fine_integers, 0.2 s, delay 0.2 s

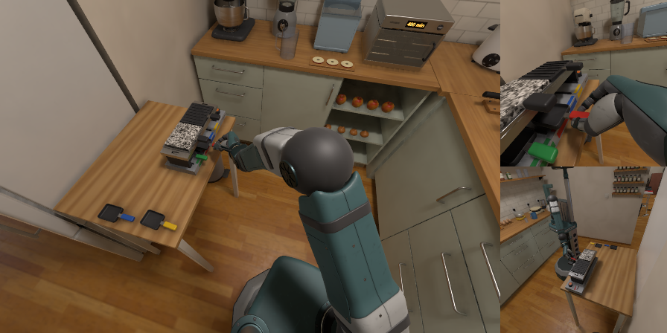R 371 612 71, -19 75 -64, 97 25 2, 6, tips 16 31 124, 16 58 126, 7 45 62. Base. Head 33 56. Camera 0 212 698, 47 30 -83, 54 -84 0
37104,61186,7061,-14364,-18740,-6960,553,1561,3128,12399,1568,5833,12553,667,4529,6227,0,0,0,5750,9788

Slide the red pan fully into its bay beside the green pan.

36812,62689,6870,-14195,-18773,-6904,0,1736,4984,11749,1875,3948,11818,664,4528,6211,-4,0,3,5744,9789
